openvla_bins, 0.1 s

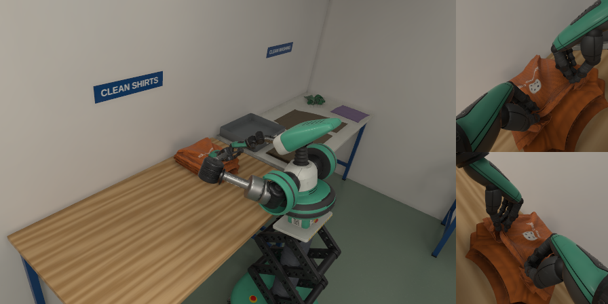R 20 37 2023, -38 82 43, -91 -42 1, 0, tips 16 38 122, 21 46 124, 6 47 125, -13 47 122, -28 49 109. L -64 72 1943, -13 69 72, 45 68 -57, 0, tips 16 -38 125, 22 -52 126, 3 -52 126, -12 -47 121, -27 -49 109. Base. Camera 1964, 11 -85 -51

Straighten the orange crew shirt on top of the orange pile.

127 128 129 128 128 128 0 128 128 128 128 128 128 128 128 128 128 128 128 128 128 128 127 128 129 128 128 128 2 128 128 128 128 128 128 128 128 128 128 128 128 128 128 128 128 128 128
